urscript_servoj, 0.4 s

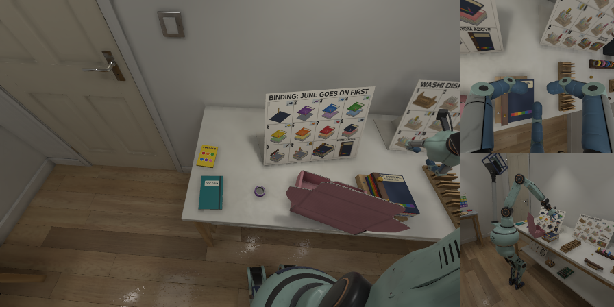R joints 48 15 118 38 11 39, 371 -401 231, 40 -37 -84, -53 -84 12, 34, tips 0 -25 133, 21 13 133, -22 12 132. Torso joints 287. Base. Head 0 56. Camera 43 209 726, 56 0 -83, -1 -100 0
servoj([0.8369, 0.2664, 2.0528, 0.6587, 0.2006, 0.6822])
rq_move(194)
set_thumb([0.000, -0.025, 0.133])
set_index([0.021, 0.013, 0.133])
set_middle([-0.022, 0.012, 0.132])
set_torso([0.287])
set_base([0.000, 0.000, 0.0000])
set_head([-0.0070, 0.9801])

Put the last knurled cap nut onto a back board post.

set_index([0.022, 0.013, 0.133])
set_base([-0.017, -0.066, 0.0000])
set_head([-0.0058, 0.9790])
